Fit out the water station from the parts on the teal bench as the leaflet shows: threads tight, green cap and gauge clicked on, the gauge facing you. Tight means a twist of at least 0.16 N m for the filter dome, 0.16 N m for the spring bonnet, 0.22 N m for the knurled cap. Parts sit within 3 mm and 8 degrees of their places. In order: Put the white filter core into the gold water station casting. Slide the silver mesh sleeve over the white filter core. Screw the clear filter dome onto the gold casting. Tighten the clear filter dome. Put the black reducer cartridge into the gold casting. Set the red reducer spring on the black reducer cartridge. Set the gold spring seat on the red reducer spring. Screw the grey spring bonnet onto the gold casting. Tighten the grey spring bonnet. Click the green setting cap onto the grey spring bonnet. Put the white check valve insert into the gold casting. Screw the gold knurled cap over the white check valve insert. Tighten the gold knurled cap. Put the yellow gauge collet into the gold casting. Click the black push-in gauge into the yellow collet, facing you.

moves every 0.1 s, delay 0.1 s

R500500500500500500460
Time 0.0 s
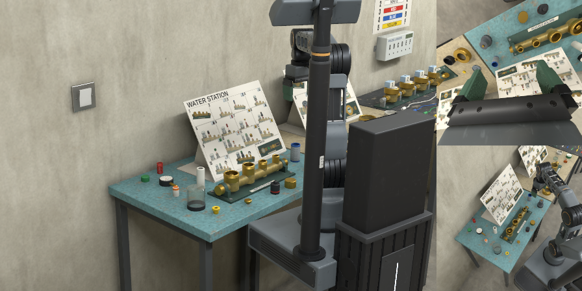C520 R571638771500600500418500443094e580587687

R493500498500500500460
R482499495500499500460
R470505492500499500460
R460515490500498500462
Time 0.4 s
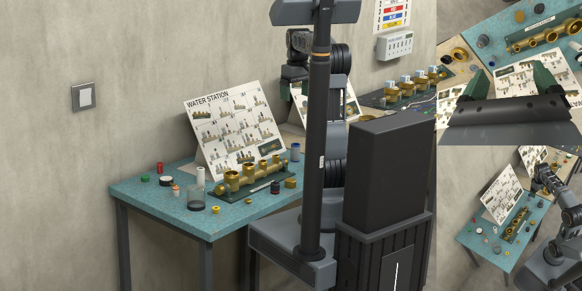C520 R565638770500600500418500443079e580587686

R455522488
R454524488500498501500
R455524488500498501500
R455525488500498500500
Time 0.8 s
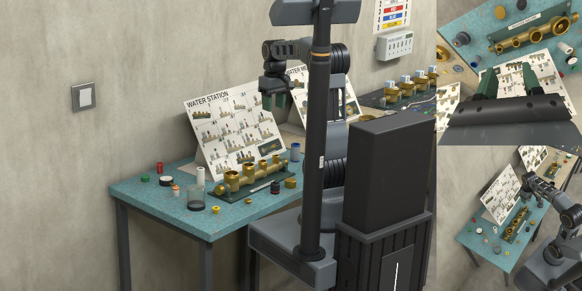C520 R546648765500600500420500440045e578587686

R454525488500498500500
R454525488500498501500
R454525488500498501500
R454524488500498501500
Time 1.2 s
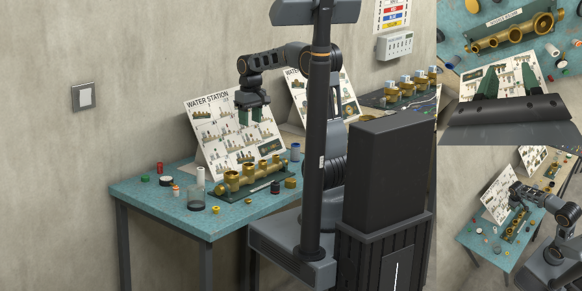C520 R526659759501600500421501438045e573588691

R455524488499498501500
R455526488499498501500
R456528489500498500500
R457529489
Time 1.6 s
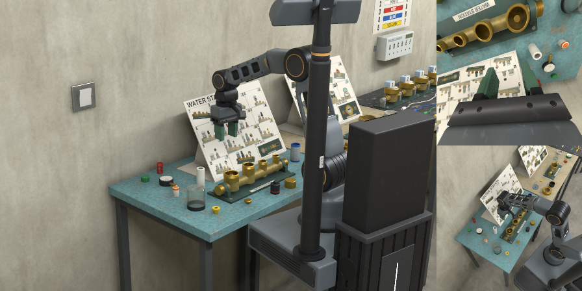C520 R506670754500600500423500436045e564591697

R460532490500498501500
R465535492
R475531494500499501500
R485525497
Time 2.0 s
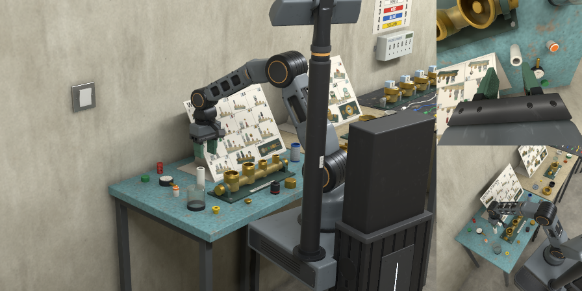C520 R489686749501600500425500434045e549598703

R494517499
R499511500
R500506500
hold
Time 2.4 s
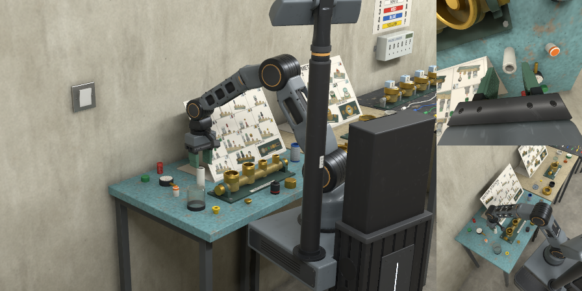C520 R487691749500600500425500434045e547600704

hold
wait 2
R500512500
R500523500500500500478
R500522500
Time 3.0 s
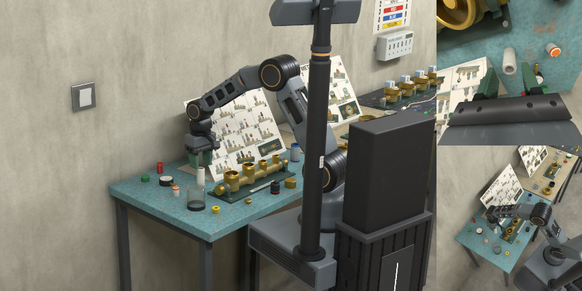C520 R487693749500600500425500434045e546600705

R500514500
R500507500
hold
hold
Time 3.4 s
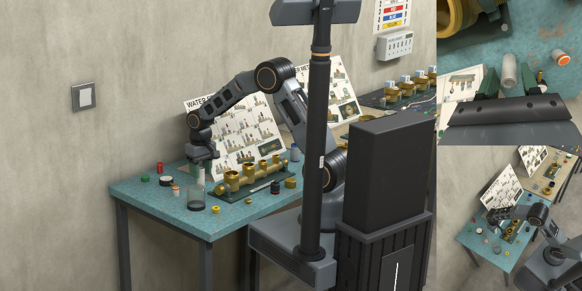C520 R487700749500600500425500434038e543603707

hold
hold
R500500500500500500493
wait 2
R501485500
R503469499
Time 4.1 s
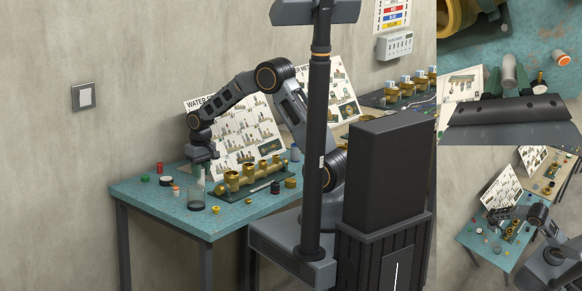C520 R487700749500600500425500434027e543603707

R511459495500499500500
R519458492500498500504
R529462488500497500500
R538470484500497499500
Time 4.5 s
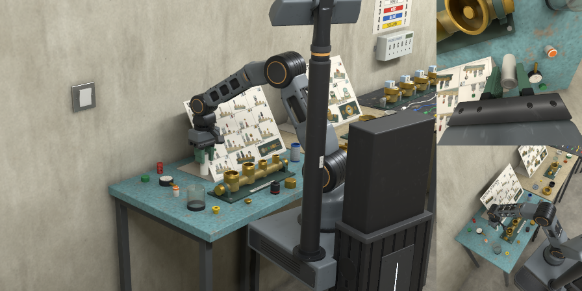C520 R491684747499600500426500433028e552596701

R541481482500497499500
R540490482500497500500
R529501487499498500500
R517510493499498499500
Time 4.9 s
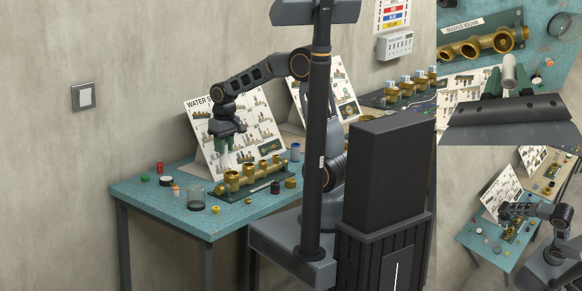C520 R508675739499600500429500429027e568589690

R507512498500499499500
R502508499
hold
hold
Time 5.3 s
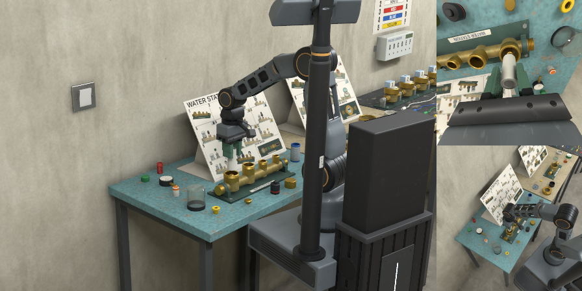C520 R513678737500600500430500428027e570588689

hold
hold
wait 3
R500505500
R500511500
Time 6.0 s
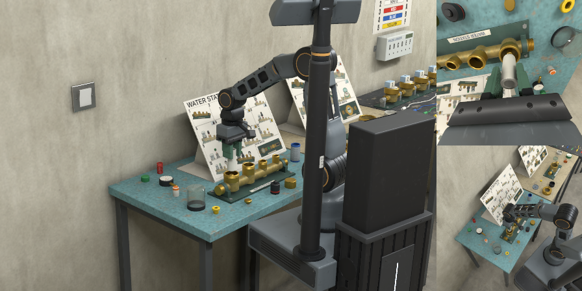C520 R513679737500600500430500428027e569588689

R499515500
R500516500
R500515499
R500511500
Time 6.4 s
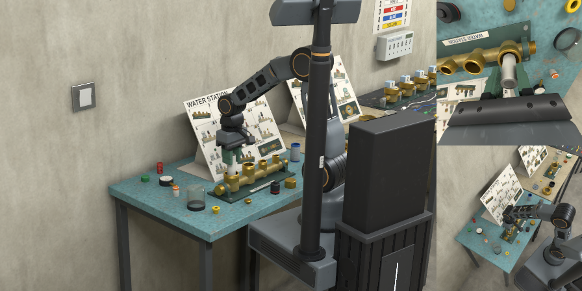C520 R513685737500600500430500428027e567589691

R500505500
hold
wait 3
R500502500500500500512
hold
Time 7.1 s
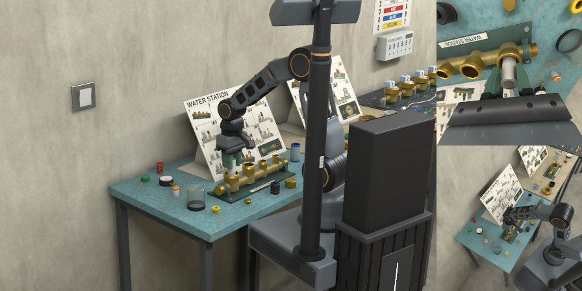C520 R513687737500600500430500428027e566589692

hold
hold
hold
hold
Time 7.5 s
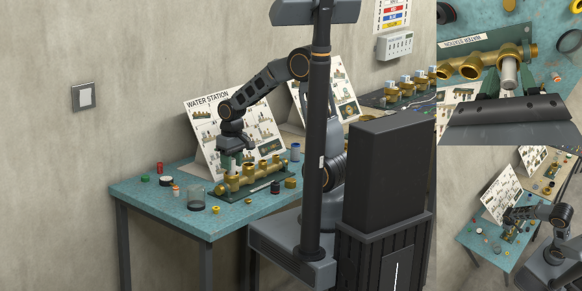C520 R513688737500600500430500428039e566590692

R500491500
R500477500
R504466504500500500514
R510463511
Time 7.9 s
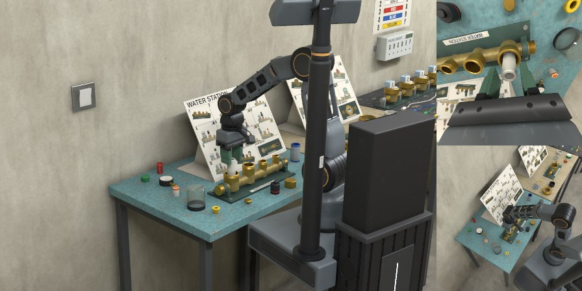C520 R513681737500600500430500428039e568589690

R518472522
R526490532500499500500
R531502539
R533507541500499499500
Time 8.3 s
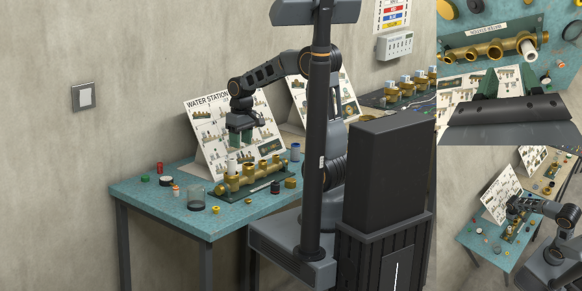C520 R522672748499600500431500428051e572588688

R534508542500499499500
R534509541500499500500
R534509541501499500500
R533508541501499499500
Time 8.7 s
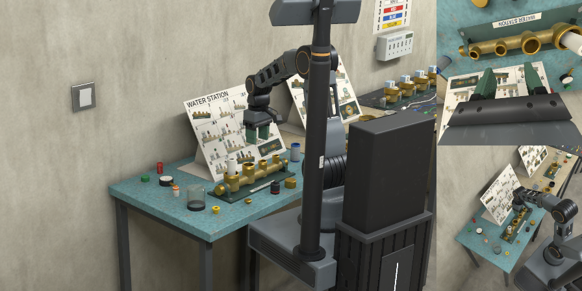C520 R537675766499600499432499427053e572590697

R533509542500498499500
R533509541
R534509541501499500500
R534508541
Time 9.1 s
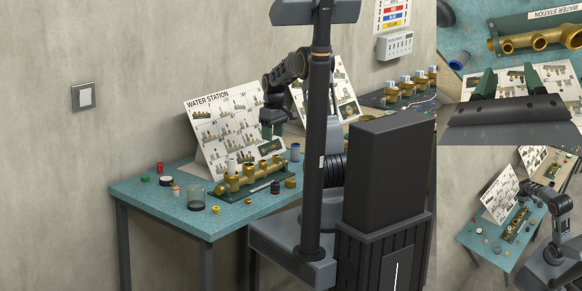C520 R554679787500600499434499425053e573595712

R533508541501499500500
R533509541
R532511540500499499500
R530515537
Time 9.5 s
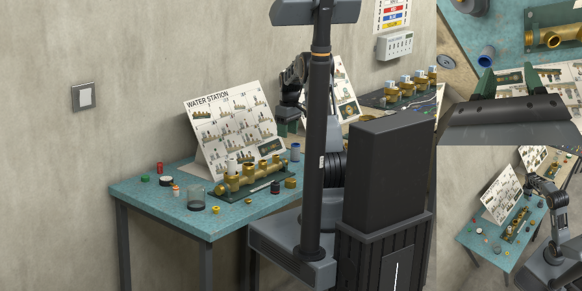C520 R566682802499600500434499425053e575600722

R523519529501499500500
R513520516501499500500
R505517506
R501512502
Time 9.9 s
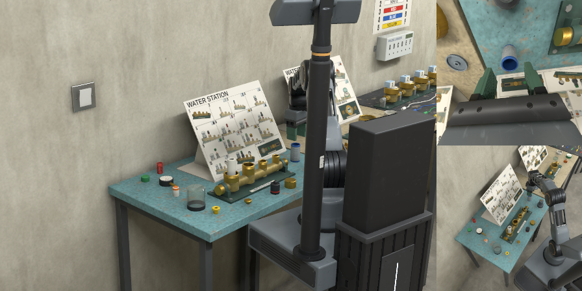C520 R575690812500600499436499424053e578609733

R500506500
hold
R499501500
hold
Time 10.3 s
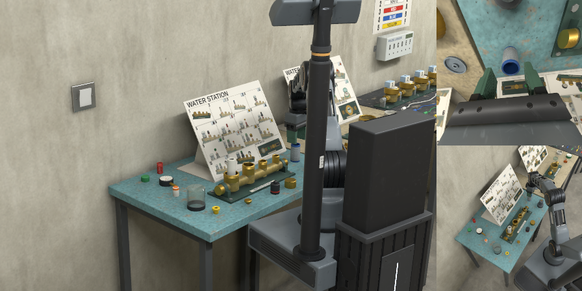C520 R575692813500600500435500424053e578610734

R500500500
hold
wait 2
R499513499
R499524498500500500478
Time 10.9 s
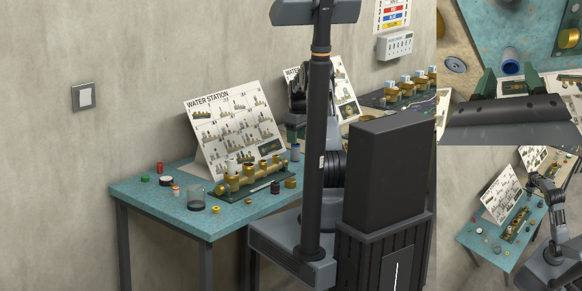C520 R575693813500600500435500424053e578610734

R499523499
R499514500
R500507500
hold
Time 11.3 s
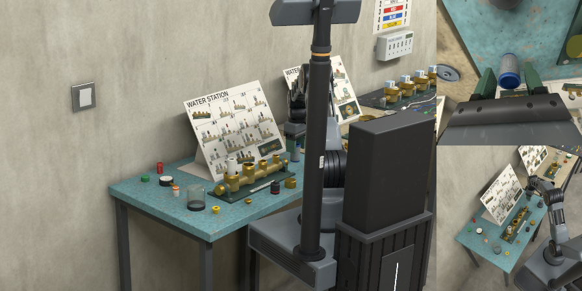C520 R574702812500600500435500424050e578613737

hold
R500499500
hold
R500499500500500500493
R500500500500500500504
hold
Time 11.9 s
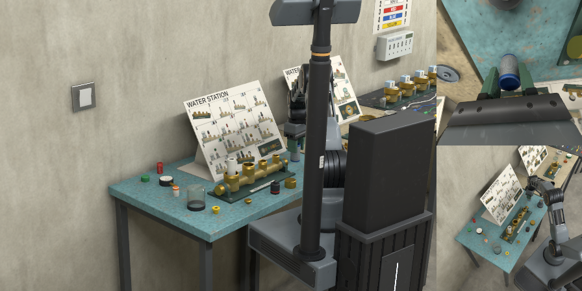C520 R575702812500600500435500424035e578613737

hold
R498484498
R494469493
R486463482500501500500
R478465473
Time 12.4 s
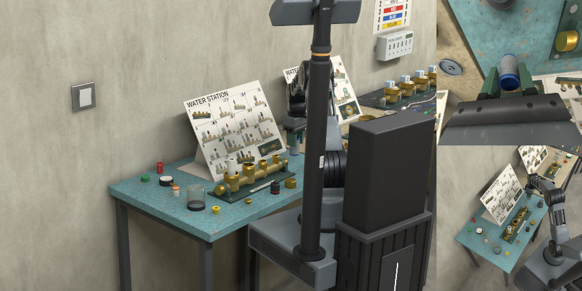C520 R573693810500600500435500424035e578609734

R472469466
R469476462499501500500
R467480460
R467483460499501500500
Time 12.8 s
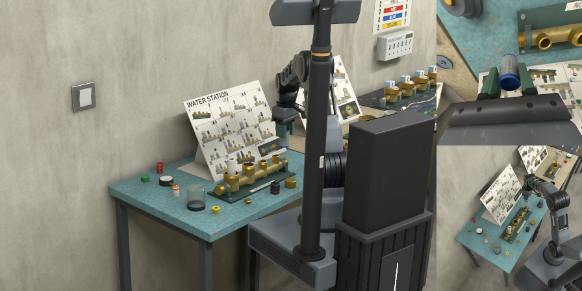C520 R560680795500600500434500425035e574599719

R467485459
R466487458500501500500
R466488458
R466488459499501501500
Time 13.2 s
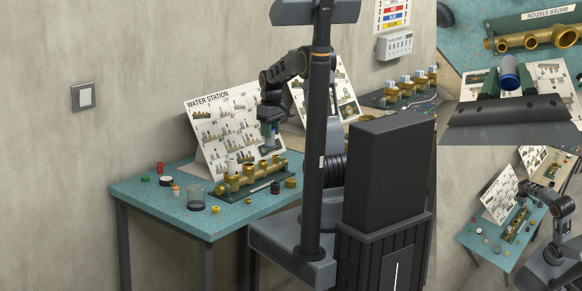C520 R545674776501600501433501426035e572592704

R466489459
R466489459499501500500
R465489458
R465489458499501500500
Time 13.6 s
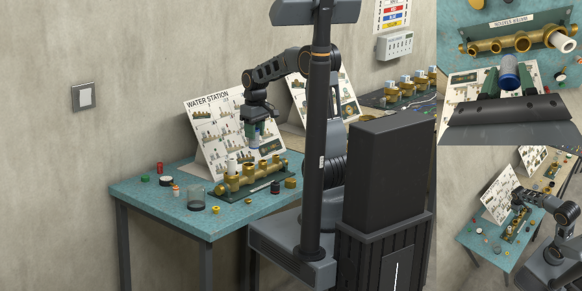C520 R530669758501600500432501427035e573589693

R466490458499502501500
R468493461
R475499470
R483505480
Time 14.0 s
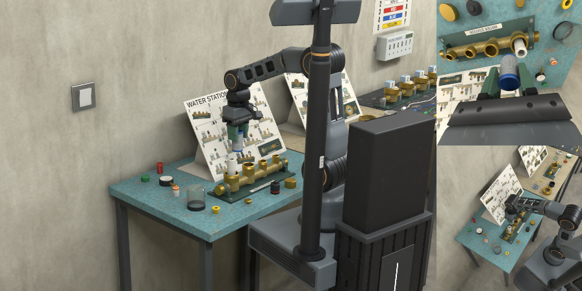C520 R516665741500600500431500428035e574588686

R491507490
R497507496500500500500
hold
hold
